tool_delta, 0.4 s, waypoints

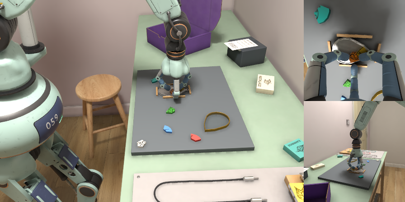R 48 544 801, -3 99 10, 89 8 -45, 27, tips 0 -22 133, 18 10 132, -19 10 133. Base. Camera 570, -3 59 81, 100 6 0

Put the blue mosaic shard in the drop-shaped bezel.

R496501490498501500504t500499500i502502501m498501500
